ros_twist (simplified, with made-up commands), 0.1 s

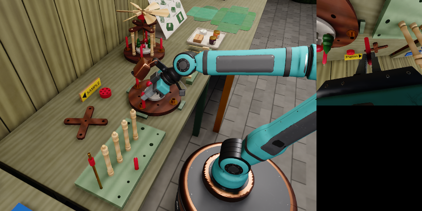R 435 207 136, 54 46 -70, -64 77 0, 13. Camera -76 694 742, 49 -54 -68, -75 -67 0

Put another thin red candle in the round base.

twist: {linear: {x: 0.090, y: -0.068, z: -0.051}, angular: {x: 0.00, y: 0.00, z: 0.00}}
gripper: {position: 0.008}
